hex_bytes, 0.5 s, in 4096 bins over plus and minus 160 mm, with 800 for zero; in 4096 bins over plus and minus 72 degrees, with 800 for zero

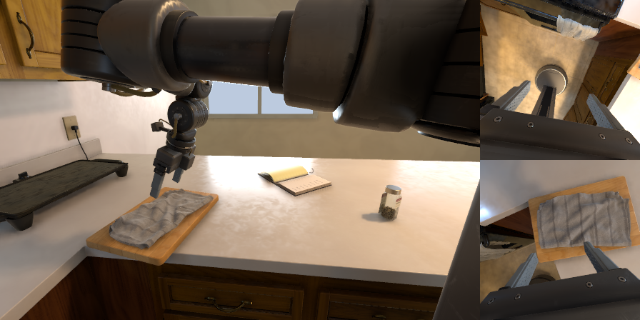R -203 256 571, -39 91 12, 30 0 95, 90. L -206 27 12, 0 100 0, 9 0 100, 110. Camera 432, -1 31 95, 100 2 0

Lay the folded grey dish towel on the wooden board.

done
